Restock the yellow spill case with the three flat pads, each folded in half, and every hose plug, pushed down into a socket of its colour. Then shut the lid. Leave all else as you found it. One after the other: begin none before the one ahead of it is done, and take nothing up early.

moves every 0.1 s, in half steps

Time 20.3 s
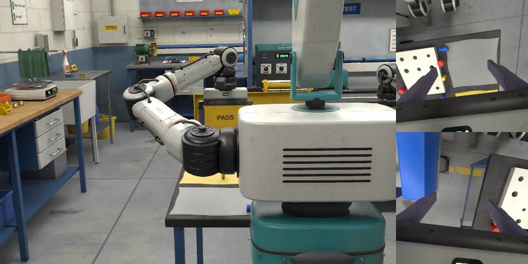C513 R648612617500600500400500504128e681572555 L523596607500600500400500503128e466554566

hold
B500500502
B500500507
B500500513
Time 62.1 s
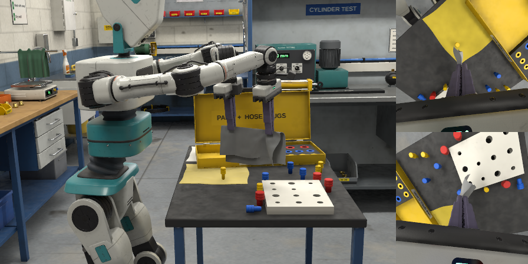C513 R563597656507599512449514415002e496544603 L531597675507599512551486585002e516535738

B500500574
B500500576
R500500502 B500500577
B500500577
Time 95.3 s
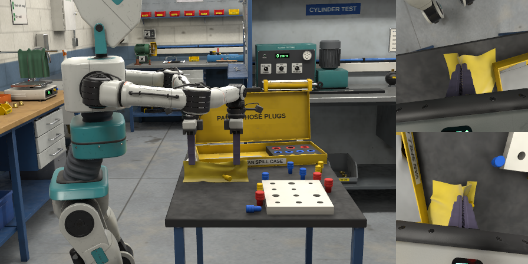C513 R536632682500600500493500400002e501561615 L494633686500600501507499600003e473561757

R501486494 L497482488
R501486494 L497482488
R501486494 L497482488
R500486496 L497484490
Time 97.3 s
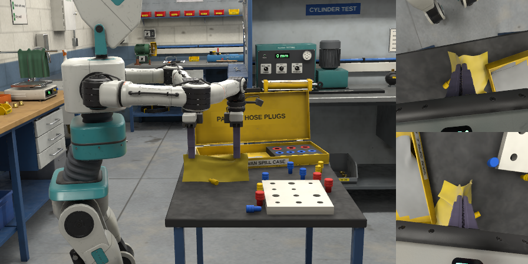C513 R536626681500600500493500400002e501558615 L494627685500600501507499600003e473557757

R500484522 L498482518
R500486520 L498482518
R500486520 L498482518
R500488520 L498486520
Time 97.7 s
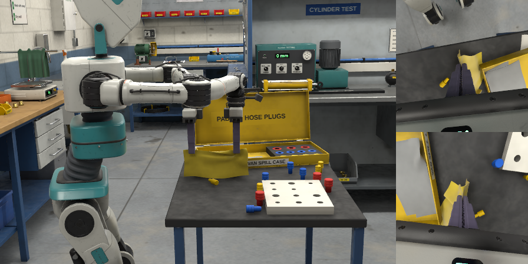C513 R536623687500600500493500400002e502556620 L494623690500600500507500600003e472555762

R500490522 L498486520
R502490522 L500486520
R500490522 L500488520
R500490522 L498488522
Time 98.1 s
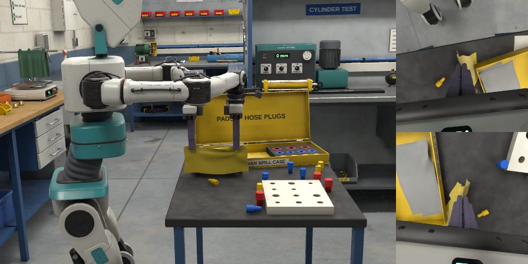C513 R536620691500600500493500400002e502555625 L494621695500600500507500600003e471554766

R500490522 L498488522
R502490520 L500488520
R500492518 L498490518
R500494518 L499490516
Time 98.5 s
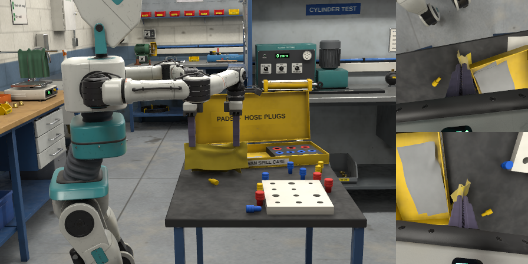C513 R536618696500600500493500400002e501554630 L494619699500600500507500600003e469554770

R500494518 L499490516
R501492516 L499490516
R501492516 L499490516
R499492510 L497488510
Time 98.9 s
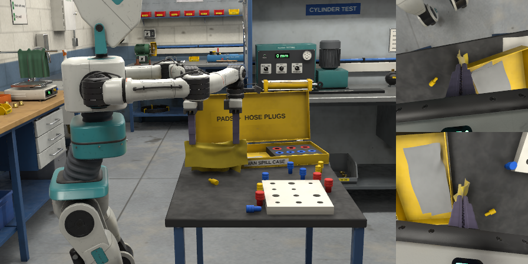C513 R536617700500600500493500400002e501553634 L494618703500600500507500600003e468553773

R500490504 L498484504
R500488500 L498482502
R500486500 L498482502
R500488502 L500486502
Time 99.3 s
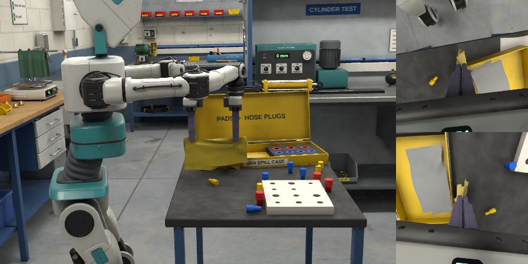C513 R536615700500600500493500400002e501552634 L494614704500600500507500600003e467552774

R502490502 L500490502
R502488502 L500490502
R500486502 L500488502
R500488502 L500488502
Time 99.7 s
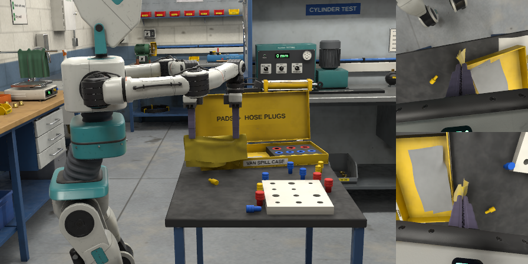C513 R536612701500600500493500400002e500550635 L494612704500600500507500600003e467550774

R502490502 L500488502
R502488502 L500488502
R500488502 L500490502
hold
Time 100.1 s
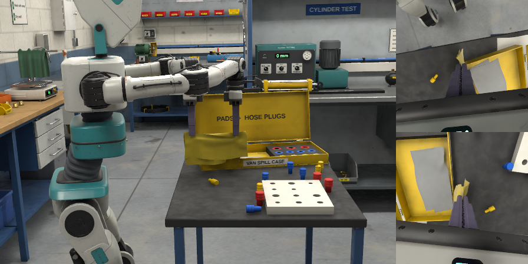C513 R536609701500600500493500400002e500549636 L494609705500600500507500600003e467549774

R500498500 L500498500
hold
hold
hold
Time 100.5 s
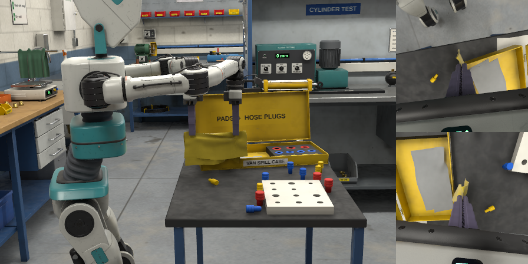C513 R536609701500600500493500400002e500549636 L494609705500600500507500600003e467549774

hold
hold
hold
hold
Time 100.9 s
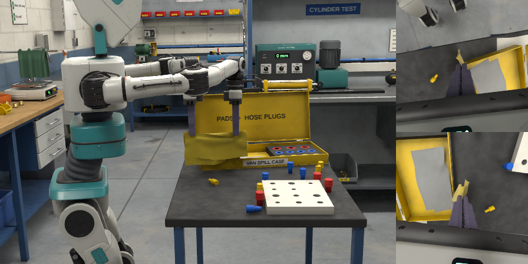C513 R536609701500600500493500400002e500549636 L494609705500600500507500600003e467549774

hold
hold
hold
hold
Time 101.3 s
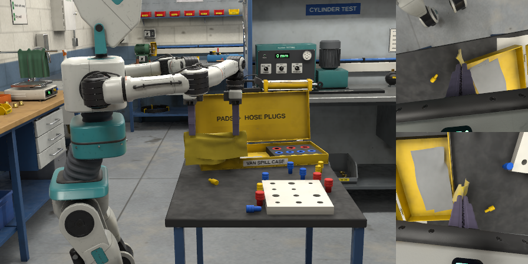C513 R536609701500600500493500400002e500549636 L494609705500600500507500600003e467549774

hold
R503496490500502498500 L501496492500502500500
R506494478498504498500 L504494482
R509490469498504496500 L508490475500504500500e510488477
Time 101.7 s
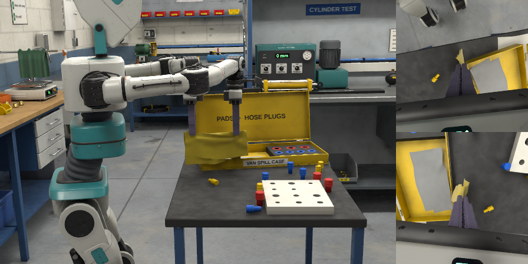C513 R537608699501600500491500400002e501549634 L494609703500600500508500600003e468549773

R509490467499504494500 L510488473500504500500e510486475
R511488463501504494500 L509488471500504500500
R511488461498504496500 L509488469500506500500
R512486459499506494500 L511488467500506500500
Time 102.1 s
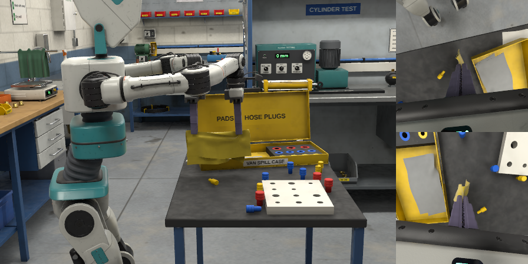C513 R539606691505600499488500401002e501547625 L497606696500600500512500599003e470546766

R512486457499506494500 L511488465500504500500
R512486457499504494500 L511486465500504500500
R512488459499504494500 L509486467500506500500
R511488463499506494500 L509488469500506500500
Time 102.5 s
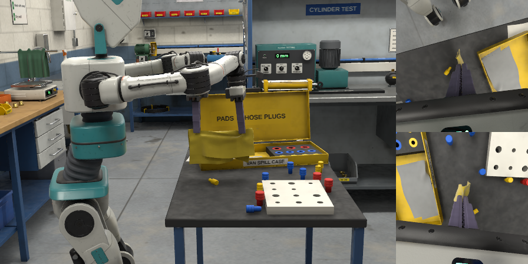C513 R541603682510599498485500401002e501546617 L499603689500600500516500599003e473545758

R511490465499506494500 L508490473500504500500
R511490469 L508490477498504500500
R508492477500502496500 L506492480
R505496486 L503496488500502500500
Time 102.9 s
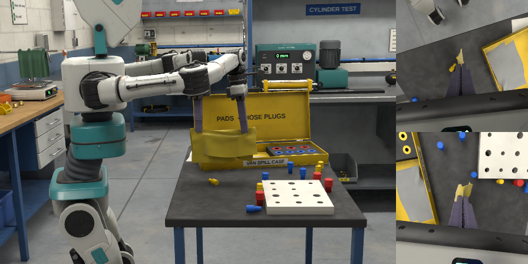C513 R543601675513599498481500402002e500545611 L501601683500600500518500598003e474544753

R502498496
hold
hold
L498500502
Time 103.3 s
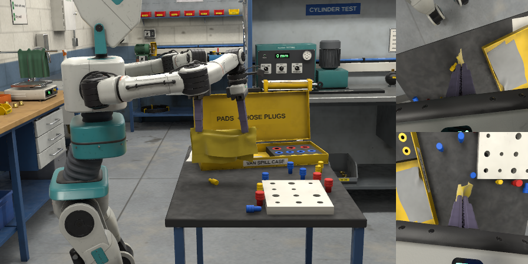C513 R543601675513599498481500402002e500545610 L501601683500600500519500598003e474544752

hold
hold
B502500503
B508500514
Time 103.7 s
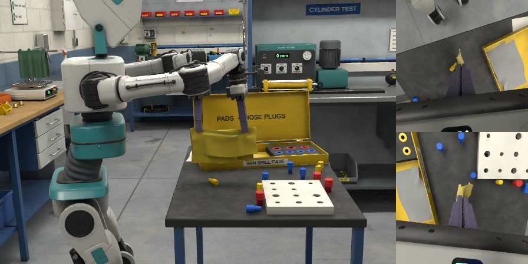C513 R543601675513599498482500402002e501545611 L501601683501600500519500598003e474544752

B517500531
L502502504 B526501547
R504504504 B532502558
R502502504498500500500 B535502562
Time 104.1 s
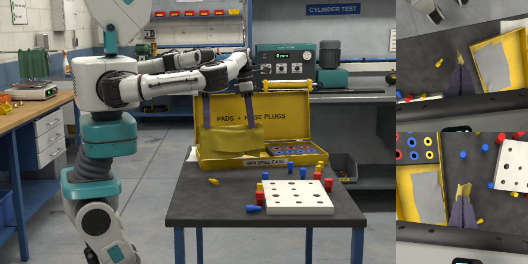C513 R551601693514599499492500400002e519545627 L508601696501600500508500600003e473544765

L498500502 B534502561
B530502553
B522501541
R500498498 B513500524
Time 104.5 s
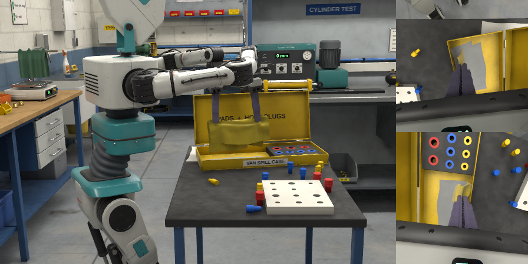C513 R560601727513599501511499401002e538545653 L518601722500600500489500599003e471544780

L496498496
R501498494 L499498494
hold
hold
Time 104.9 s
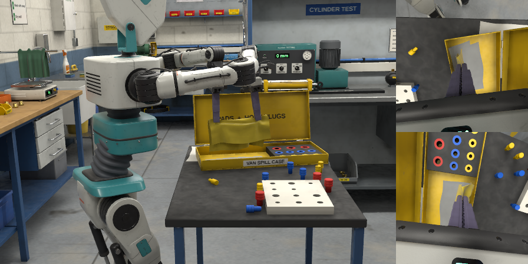C513 R560601728514599501512500401002e539545654 L518601723500600500488500599003e471544781

hold
hold
hold
R500500500 L500500500
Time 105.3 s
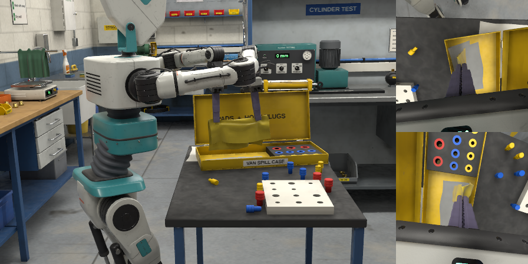C513 R560601728513599501512500401002e539545654 L518601723500600500488500599003e471544781

hold
hold
hold
hold
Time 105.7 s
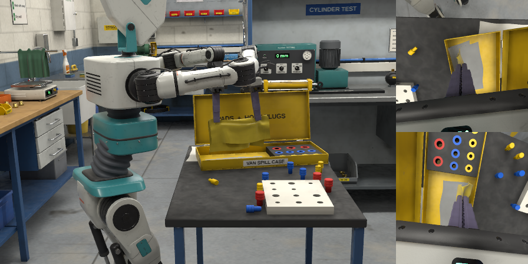C513 R560601728514599501512500401002e539545654 L518601723500600500488500599003e471544781

hold
hold
hold
hold
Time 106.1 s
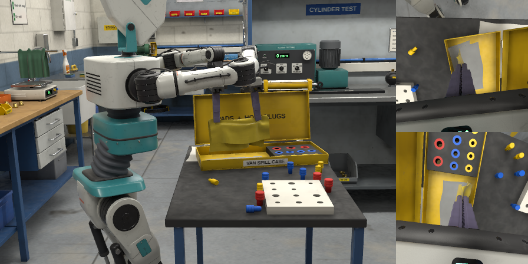C513 R560601728513599501512500401002e539545654 L518601723500600500488500599003e471544781

hold
hold
hold
hold
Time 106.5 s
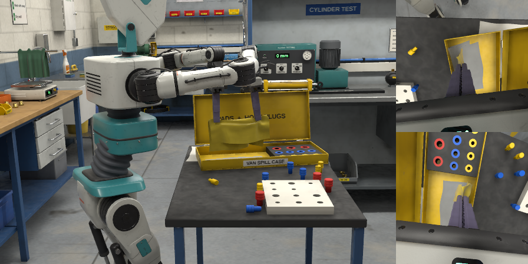C513 R560601728513599501512500401002e539545654 L518601723500600500488500599003e471544780

hold
hold
hold
hold
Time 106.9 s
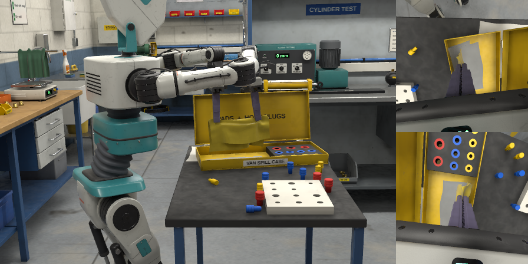C513 R560601728513599501512500401002e539545654 L518601723500600500488500599003e471544780

hold
hold
hold
hold
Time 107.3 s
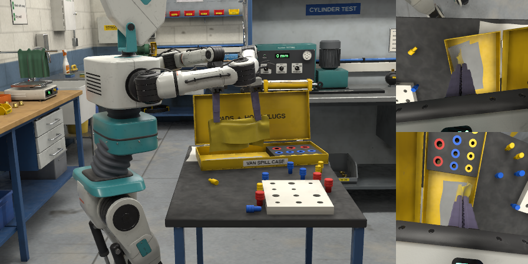C513 R560601728513599501512500401002e539545654 L518601723500600500488500599003e471544781

hold
hold
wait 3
R502514496 L500514496
R504526494 L501528494
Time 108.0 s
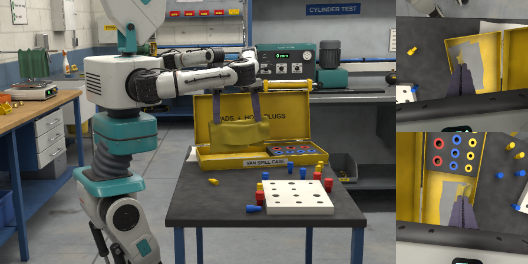C513 R561603728514599501512500401002e539545654 L518603723500600500488500599003e471544780

R504532494 L499532492
R501534494 L499532492
R501534492 L499532492
R503532492 L499532492
